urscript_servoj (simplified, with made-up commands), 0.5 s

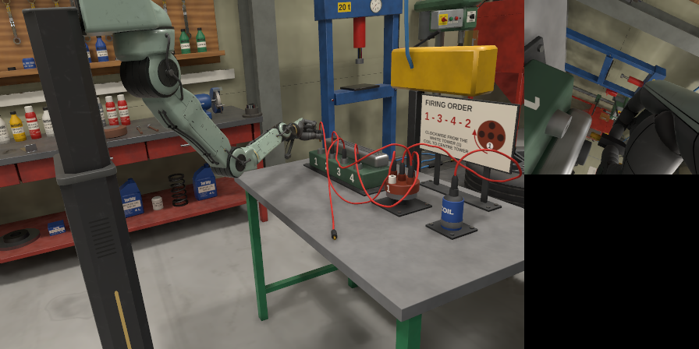R joints -30 35 64 -30 -18 -48, 855 359 161, 93 -27 -23, 30 95 10, 3, tips 24 40 127, 24 69 130, 8 54 75, -14 52 67. Torso joints 602. Base. Camera -153 -1023 575, 43 85 -32, 88 -47 -8
servoj([-0.5190, 0.6127, 1.1103, -0.5159, -0.3142, -0.8321])
rq_move(249)
set_thumb([0.024, 0.040, 0.127])
set_index([0.024, 0.069, 0.130])
set_middle([0.008, 0.054, 0.075])
set_ring([-0.014, 0.052, 0.067])
set_torso([0.602])
set_base([0.000, 0.000, 0.0000])

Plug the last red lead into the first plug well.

servoj([-0.5243, 0.6309, 1.0170, -0.7009, -0.2790, -0.6795])
rq_move(255)
set_thumb([0.026, 0.059, 0.118])
set_index([0.028, 0.050, 0.119])
set_base([0.000, 0.000, 0.0001])
